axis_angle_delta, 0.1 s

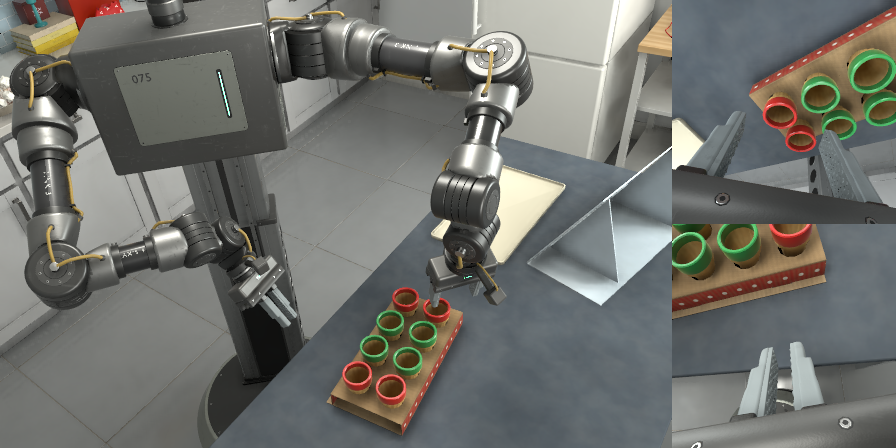R 354 120 973, 38 49 -79, 79 -61 0, 13. L 440 441 1053, -29 -4 -96, 14 -99 0, 68. Base. Camera 1224 216 1905, -77 3 -63, 12 99 -11

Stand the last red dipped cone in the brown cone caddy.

done
